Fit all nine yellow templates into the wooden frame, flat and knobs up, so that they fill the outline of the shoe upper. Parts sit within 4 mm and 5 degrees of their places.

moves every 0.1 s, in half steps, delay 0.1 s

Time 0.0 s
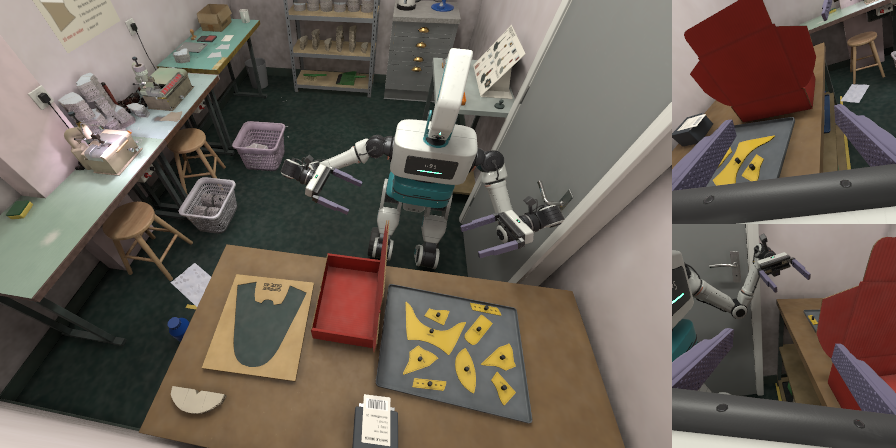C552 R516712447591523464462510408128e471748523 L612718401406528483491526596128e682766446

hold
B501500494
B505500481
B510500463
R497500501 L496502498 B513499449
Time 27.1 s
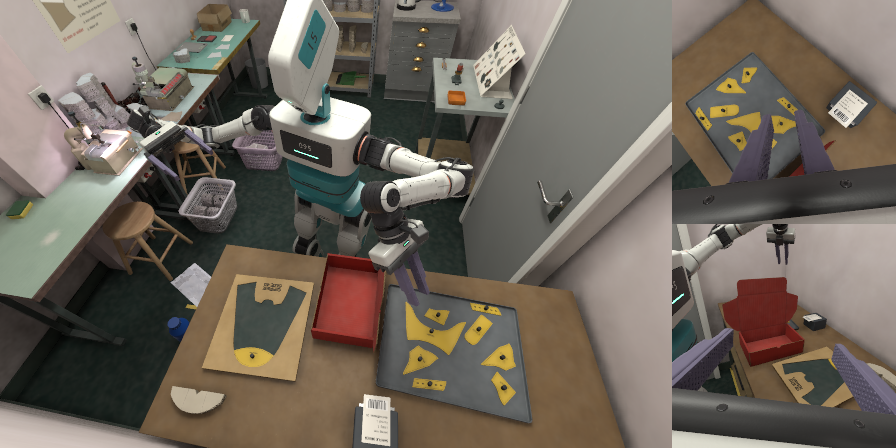C552 R384664440579523443439510421128e361700525 L548668325538584460427500431029e577640396

L546556495500526500500e565544530
L552566496500530500500e572560539
L555572500500532500500
L554572504500534500500
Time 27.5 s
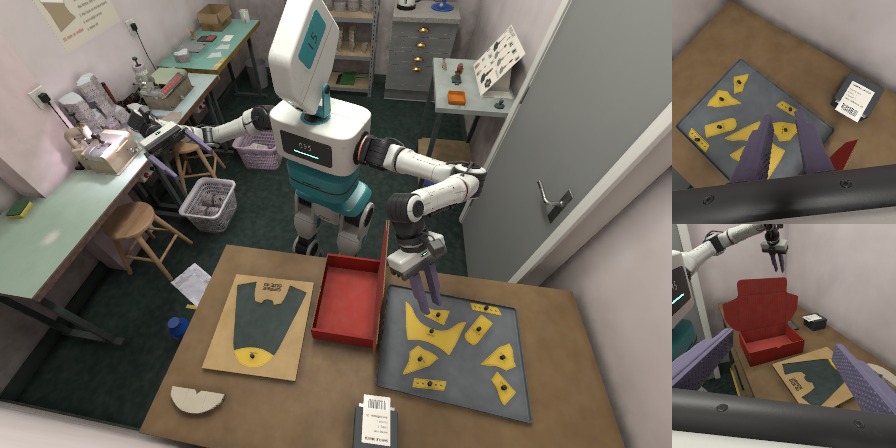C552 R384664440579523443439510421128e361700525 L558680324529584454416500446029e588648402

L553572510500532500500
L550574517500532500500
L544578523502530501500
L540584528502528501500
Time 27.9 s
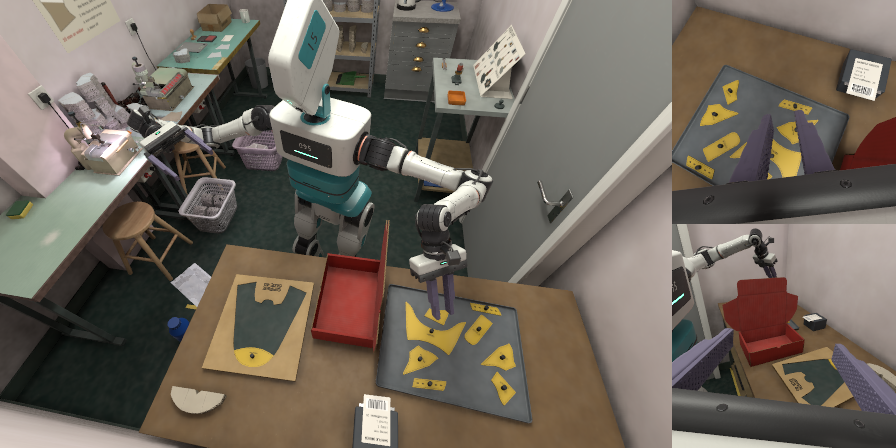C552 R384664440579523443439510421128e360700525 L570699328515584448404500472029e604669418

L532588529502526501500
L528592528503524499500
L522594527504522500500
L518596526504520502500e509542555
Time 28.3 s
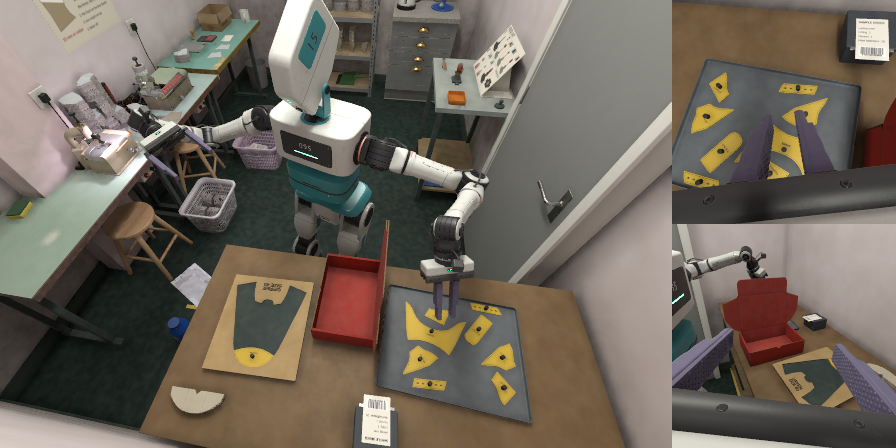C552 R384664440579523443439510421128e360700525 L576719334505585447400500491029e610681432

L515596524502518501500e505540550
L512596520502518501500e503530545
L510598519502520501500e503520538
L506596519502520501500e502512530
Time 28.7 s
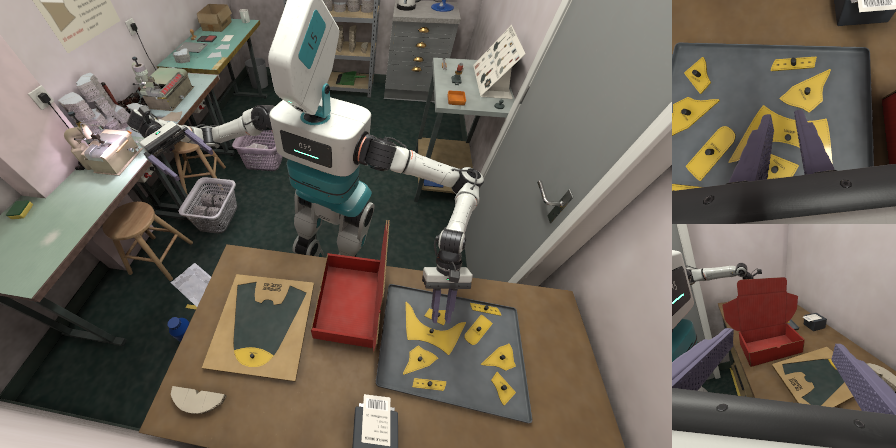C552 R384664440579523443439510421128e360700525 L579741339497586448400500505029e611688442

L502584517500516500500e499512522
L500572513500512500500e499512515
L498554508500510500500
L497536505500506500500
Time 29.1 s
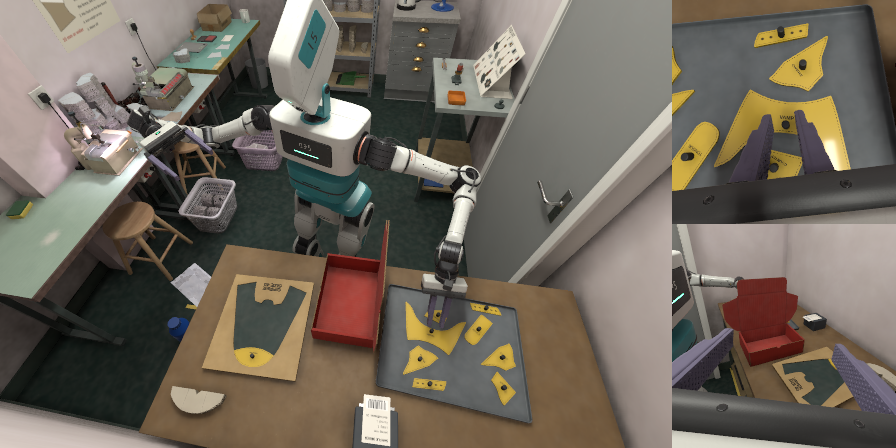C552 R384664440579523443439510421128e361700525 L579757341492586449401500516029e611690446

L498518504
L499506502
hold
hold
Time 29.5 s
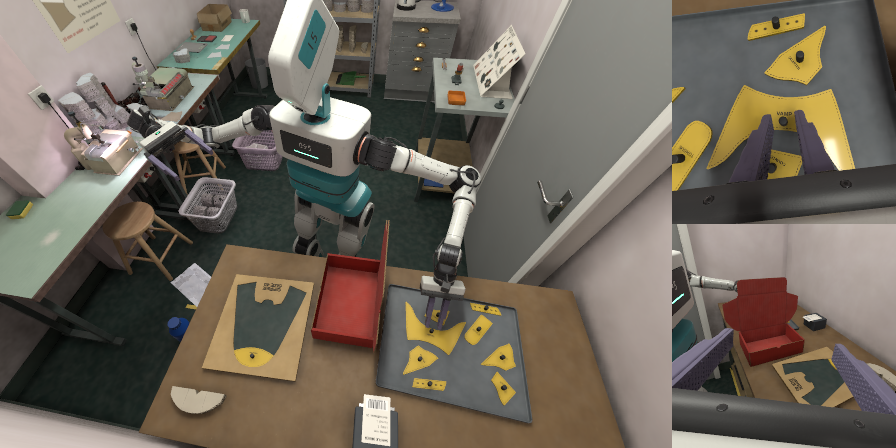C552 R384664440579523443439510421128e360700525 L579760342491586449401500517029e611690446

L500510496500502500500
L503520490e500488482
L501524489e503478481
L499526493e501482480
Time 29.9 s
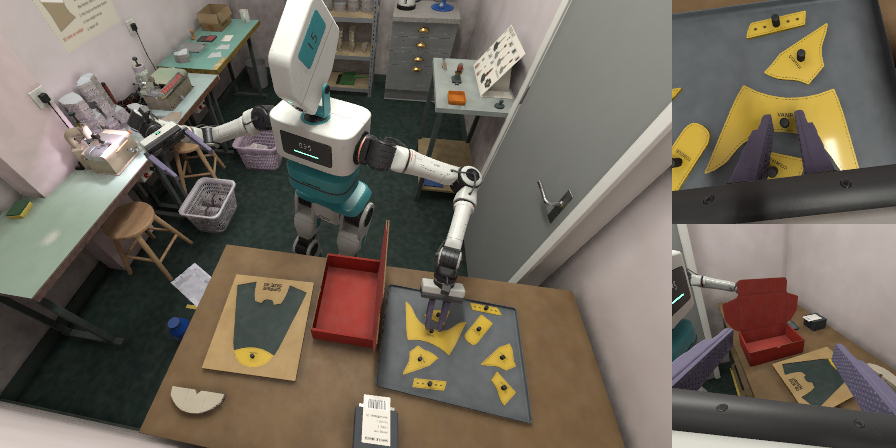C552 R384664440579523443439510421128e360700525 L579763340491586449402500518029e611689444

L500520496e501484485
L499514497e501488489
Le500490491
hold
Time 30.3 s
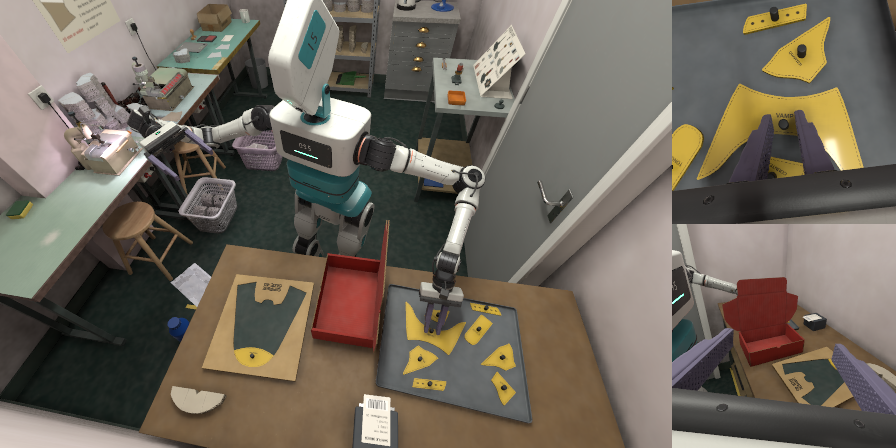C552 R384664440579523443439510421128e360700525 L579767340491586449402500518029e611685441

hold
L500500500500500500471
hold
hold
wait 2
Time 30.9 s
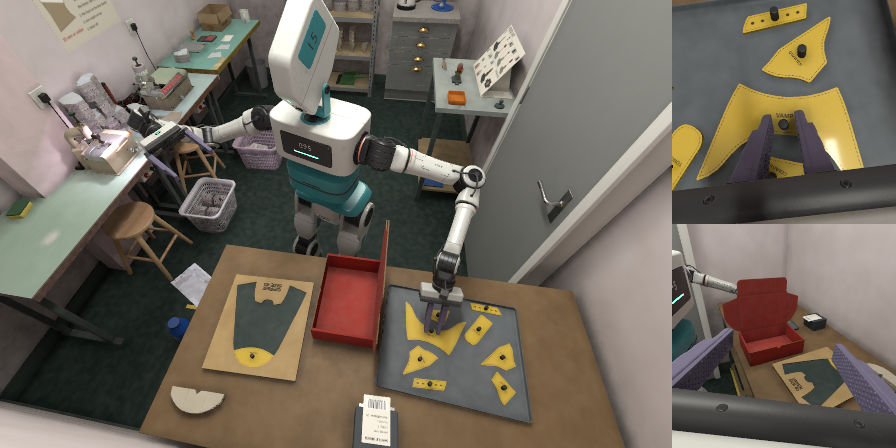C552 R384664440579523443439510421128e360700525 L579767340491586449402500518013e611685440

hold
L500498500
L500486500
L500474500e504484502
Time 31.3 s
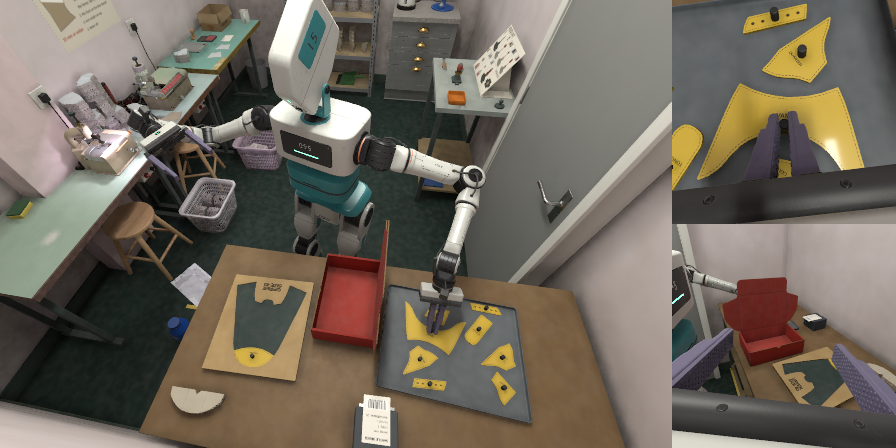C552 R384664440579523443439510421128e360700525 L579765340491586449402500518012e611685441

L502466501e504474500
L500462500e504480502
L498476499e502490501
Le501494498
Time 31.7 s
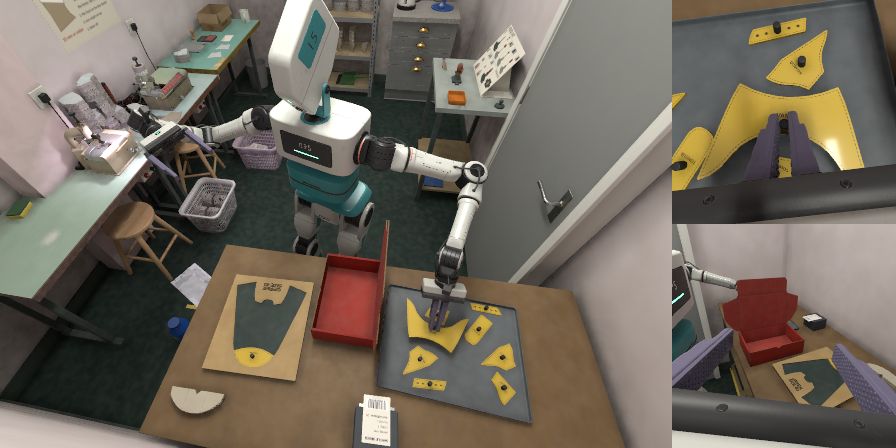C552 R384664440579523443439510421128e361700525 L579759340491586449402500518012e612681441

hold
hold
L497478480500502500500
L493456458500506500500
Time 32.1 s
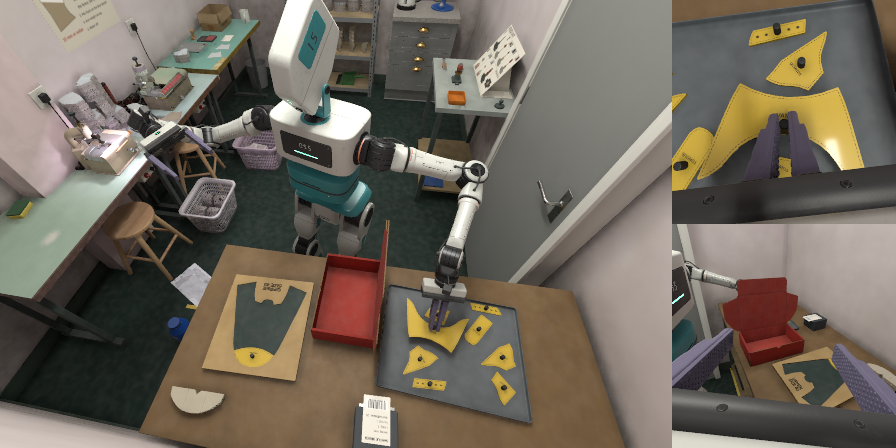C552 R384664440579523443439510421128e360700525 L579757338491586449402500518012e612680440

L489438440501510498500
L487428430501510498500
L486422429500508500500
L483418430500508500500
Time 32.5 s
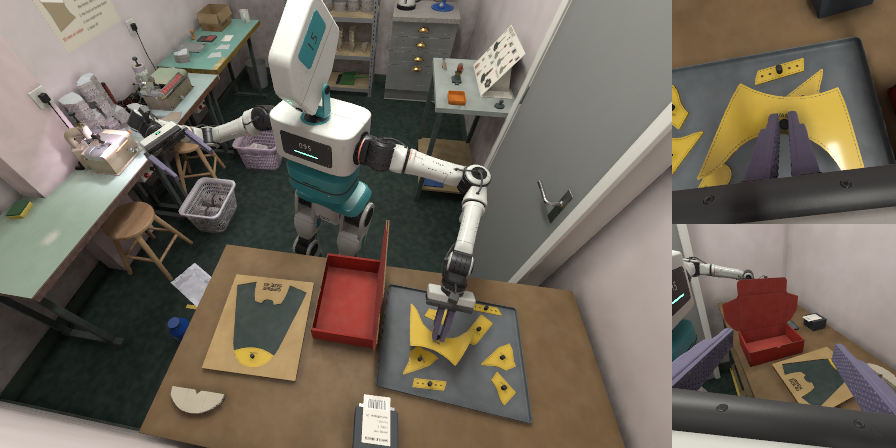C552 R384664440579523442439510421128e360700525 L576742324487586451403500525012e609675427

L480418431498508499500
L476418430498506499500
L475418432500504500500
L470418437500504500500
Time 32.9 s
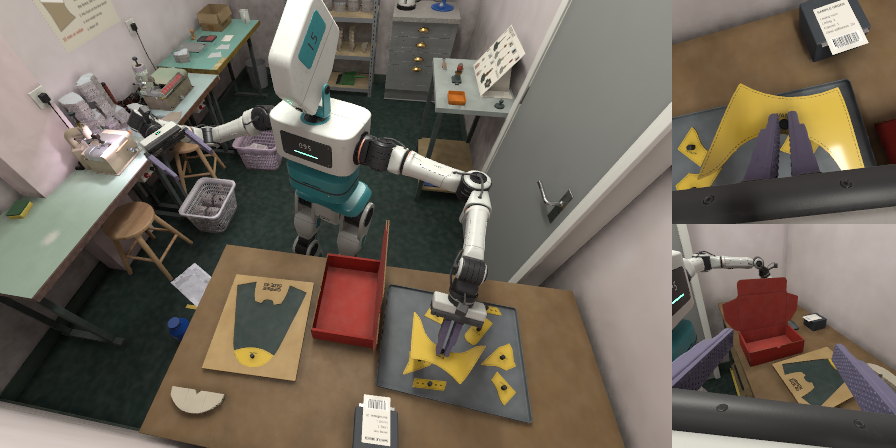C552 R384664440579523442439510421128e360700525 L572726310485586452405500530012e604670417

L465418438e452454441
L459418442e447448442
L452420445499498497500
L446424449499494497500
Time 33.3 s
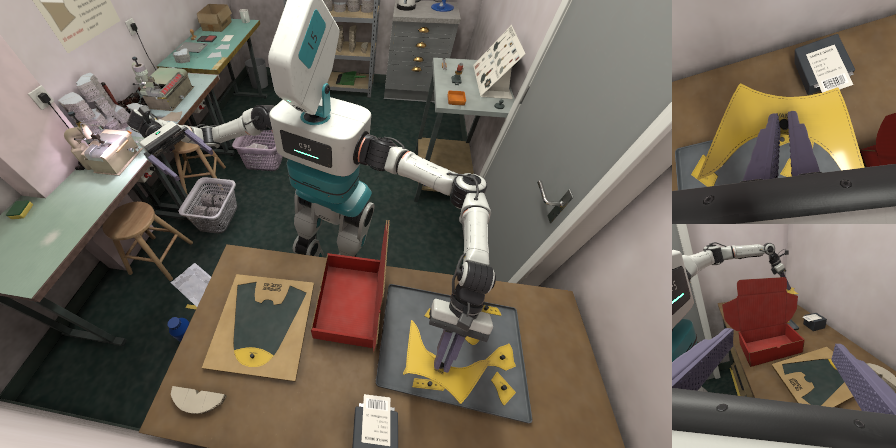C552 R384664440579523442439510421128e361700525 L562705295484587452405500531012e589657400

L436428455500492500500
L427432463500490500500
L418440472498486499500
L408450481498482499500
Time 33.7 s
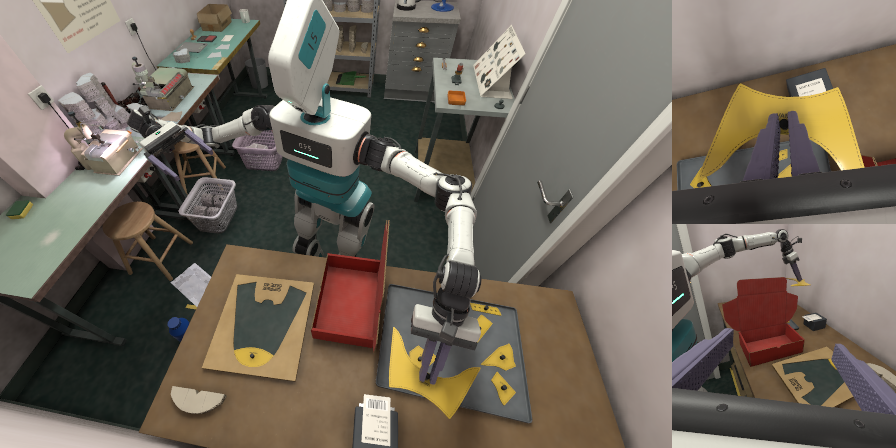C552 R384664440579523443439510421128e360700525 L545690287488587451403500523012e573648391

L402464493500480500500
L398476500500478500500
L397490511498476499500
L396500517500476500500e438476492
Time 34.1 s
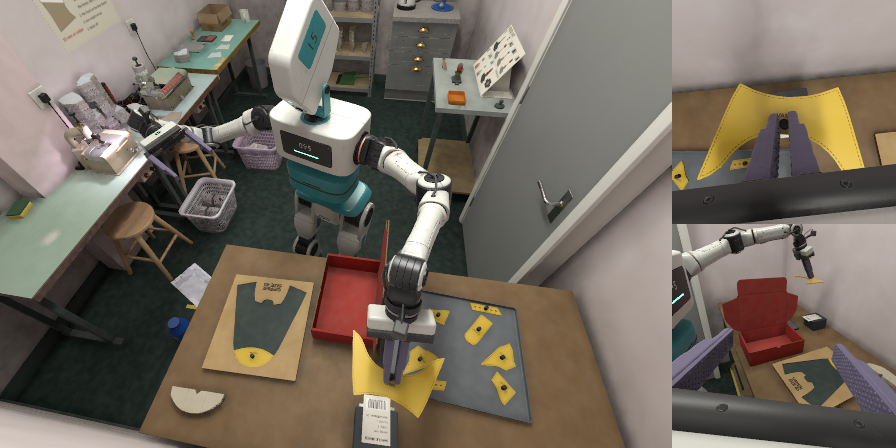C552 R384664440579523443439510421128e360700525 L526685287496587450400500509012e561644387

L399508523499476502500
L401516529499476502500
L402526534500476500500
L404532535502476501500
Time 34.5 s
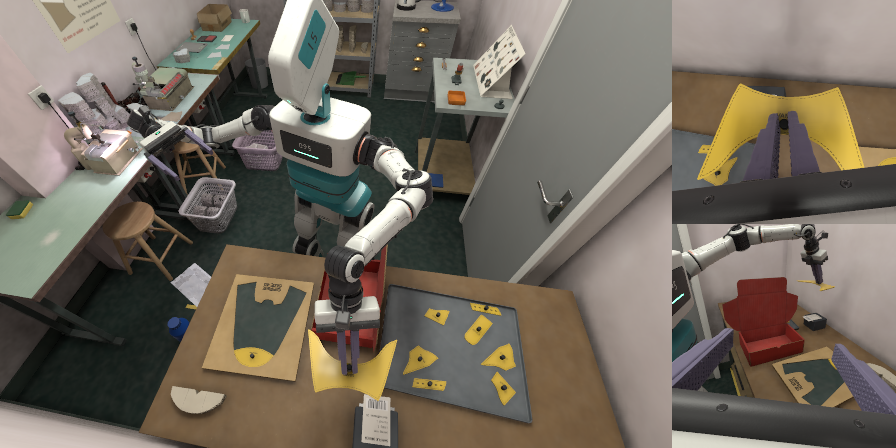C552 R384664440579523443439510421128e360700525 L503688293505586450401500490012e548640385

L408538537500476500500
L410542541500478500500
L414548543500480500500
L418552543500482500500
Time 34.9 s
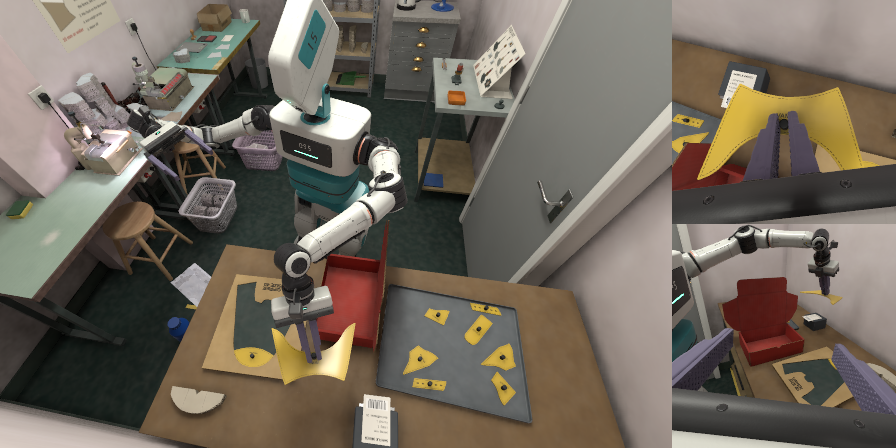C552 R384664440579523443439510421128e360700525 L483696301514586452404500472012e532640384

L420558544500486500500
L425562544500490500500
L429566544
L433570546499500502500
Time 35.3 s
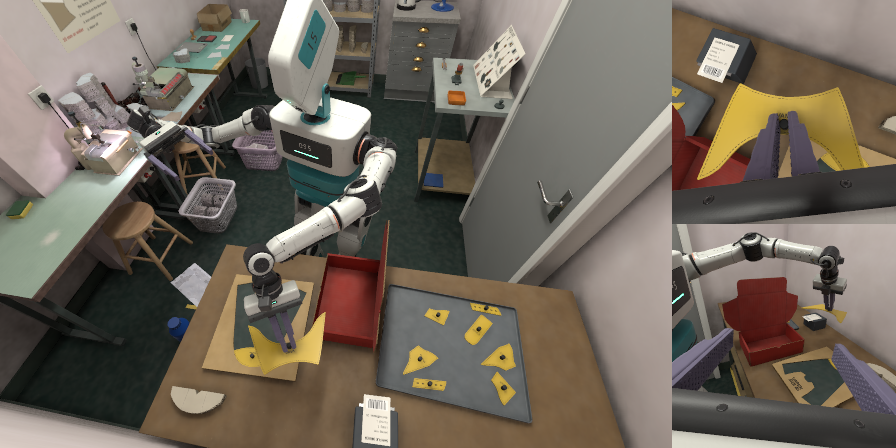C552 R384664440579523443439510421128e360700525 L466710311519586453407501463012e516646385

L435574545499506502500
L439576542500510500500e460524508
L441580543500512500500e464528508
L443580544500516500500
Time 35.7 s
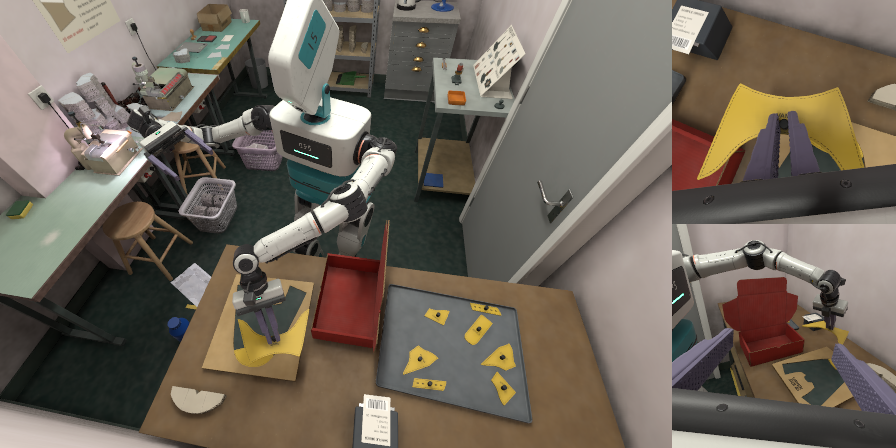C552 R384664440579523443439510421128e360700525 L452727321517586452406500467012e507652386

L443582542500518500500
L443582542499520502500
L443582542499522502500
L447580540500522500500
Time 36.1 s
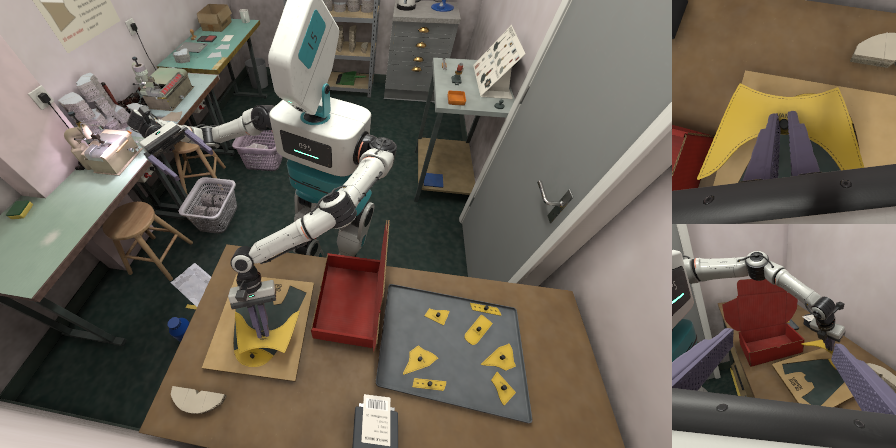C552 R384664440579523443439510421128e361700525 L439745331510586450402500481012e500661388

L457566534500518500500
L468548526499512502500
L483534511499506502500
L495528504
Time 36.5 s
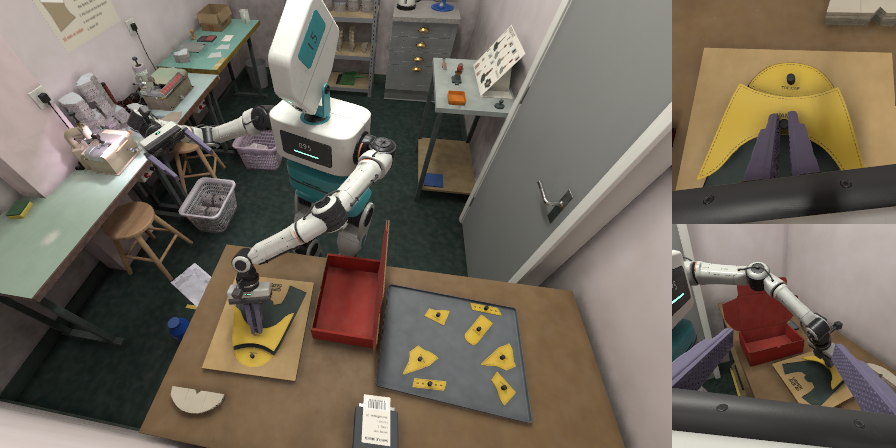C552 R384664440579523443439510421128e361700525 L431759338504586449400500492012e494669391

L500520500
L501512498
L501504498
hold
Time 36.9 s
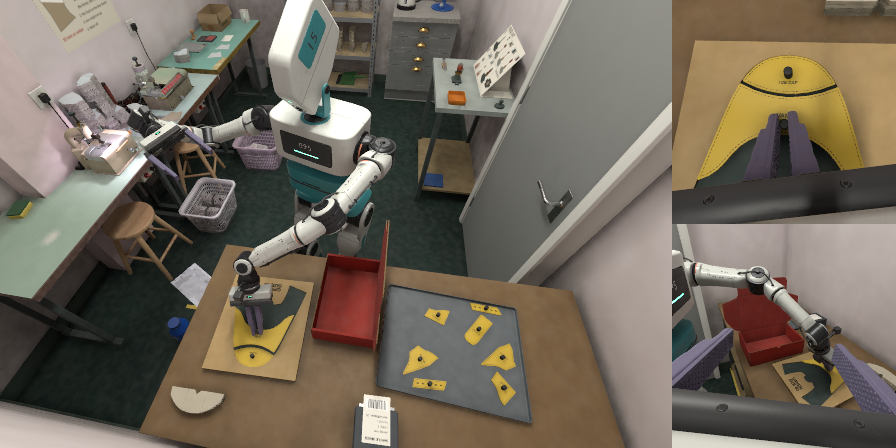C552 R384664440579523443439510421128e361700525 L430762337503586449400500493012e493673392

hold
L502502501
L502504501
L500506500
L500504500
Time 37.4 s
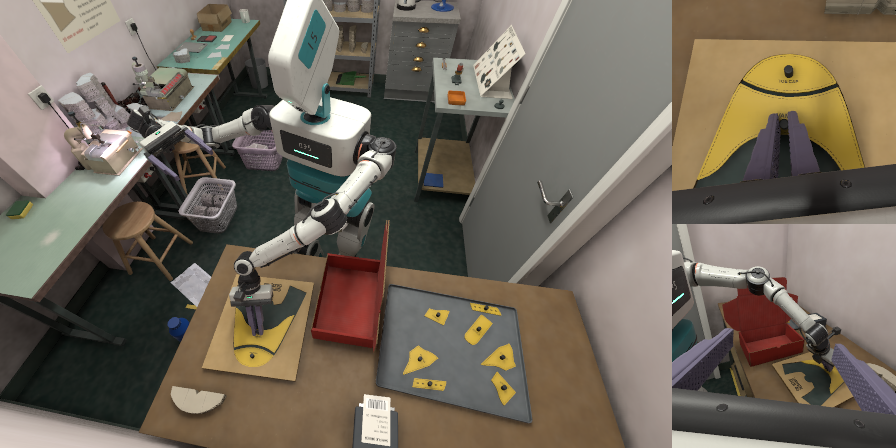C552 R384664440579523443439510421128e361700525 L431763338503586449400500493012e493673392

L499506502
L500506500
L499504497
L499500493
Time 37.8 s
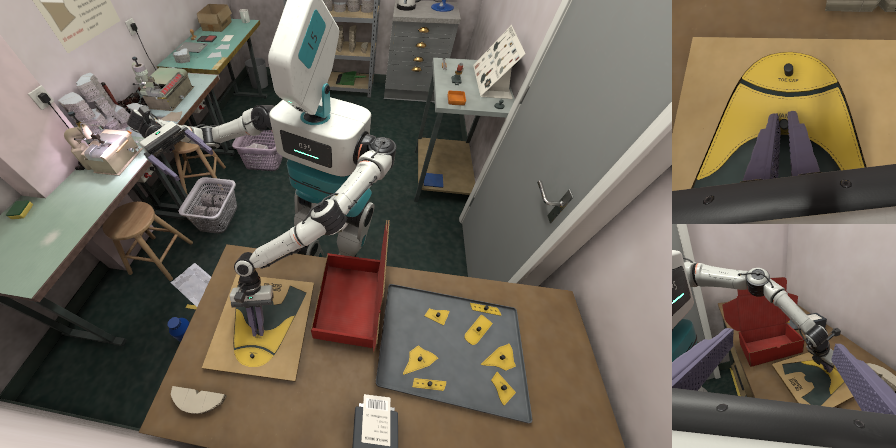C552 R384664440579523443439510421128e361700525 L431764337504586449400500493012e493674392

L498500490
L498502492
hold
hold
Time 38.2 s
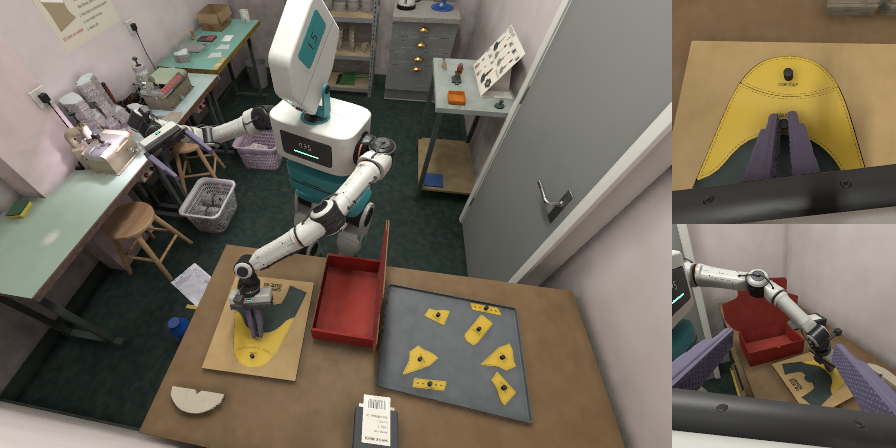C552 R384664440579523443439510421128e361700525 L430765336504586449400500493012e492675393

L501500498
hold
L501500498500500500511
hold
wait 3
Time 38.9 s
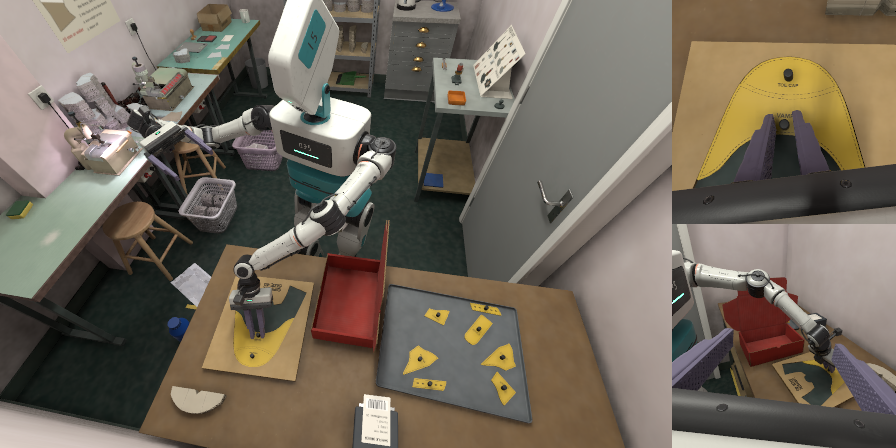C552 R384664440579523443439510421128e361700525 L431765336504586449400500493023e492675393

hold
L499482502
L502464501500500500505
L511448497500506500500
L524440493501512498500
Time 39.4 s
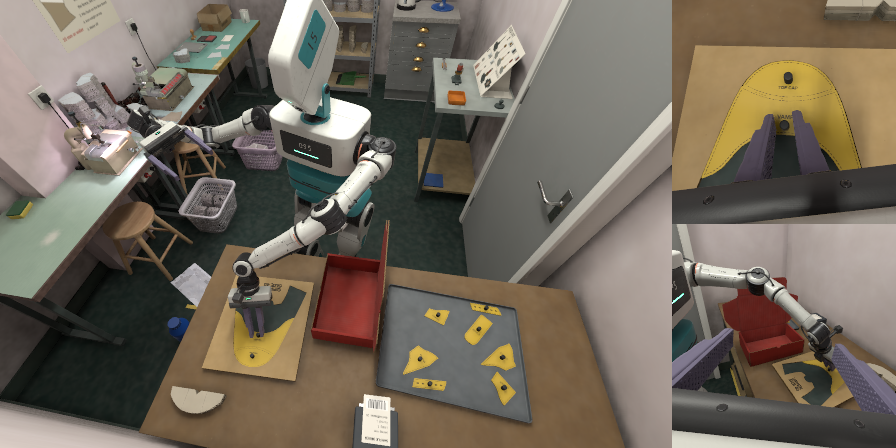C552 R384664440579523443439510421128e361700525 L431761336503586449400500493023e493672392

L536424488501516498500
L543412487500520500500e576422472
L549406485502522501500e584420479
L552408483503522499500
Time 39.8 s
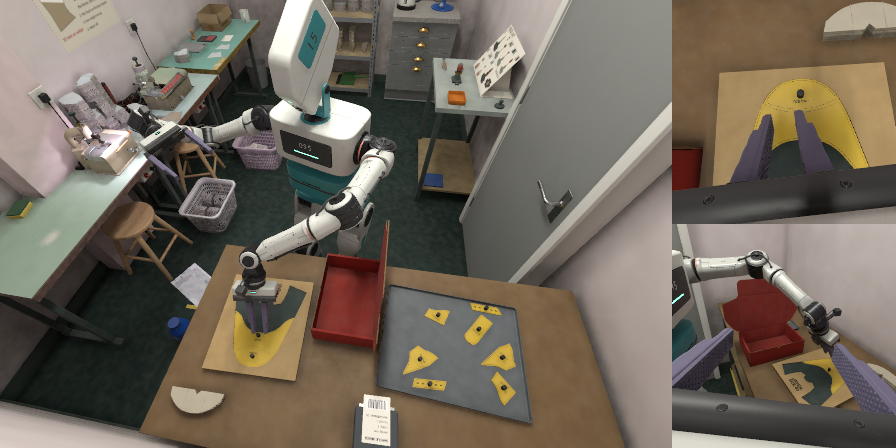C552 R384664440579523443439510421128e361700525 L438744333497585448400500505028e507658385

L554410479501522498500
L555412477501522498500
L558416476503520499500
L562418474502520501500
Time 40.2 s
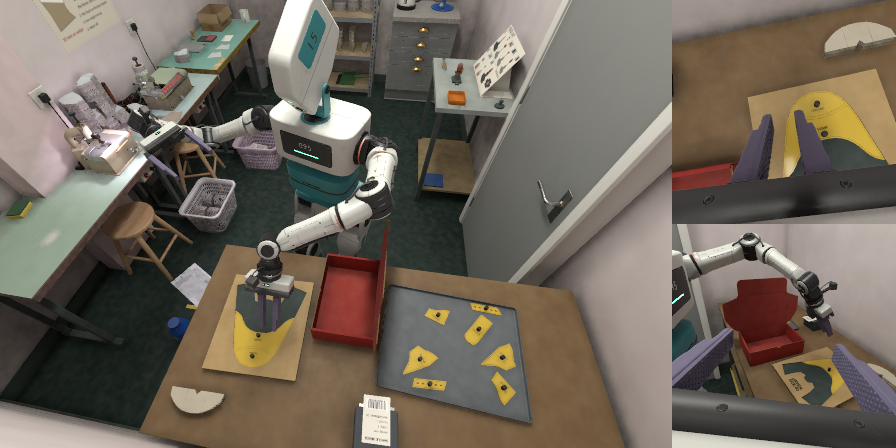C552 R384664440579523443439510421128e361700525 L450724329489586450402500522028e526645383

L567422472500520500500
L570424471501520498500
L572428471501522498500
L575434470500522500500
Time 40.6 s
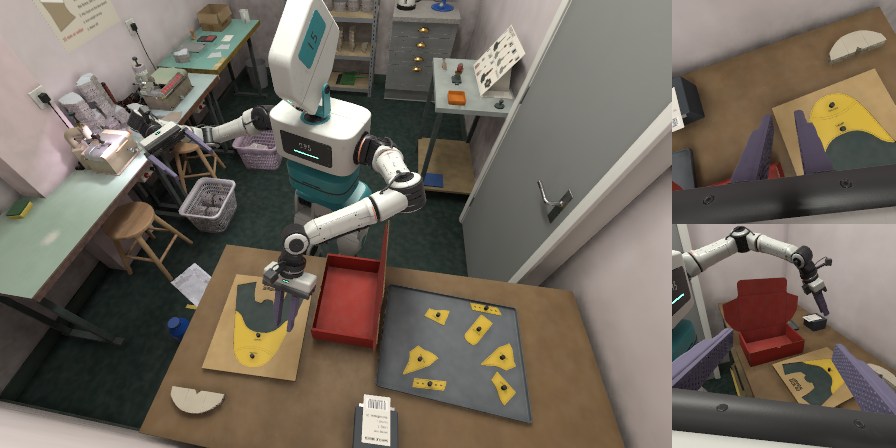C552 R384664440579523443439510421128e361700525 L464706323481586453407500537028e545640385

L580440468500520500500
L585444468501520498500e559498520
L588452470501522498500
L591458469500522500500
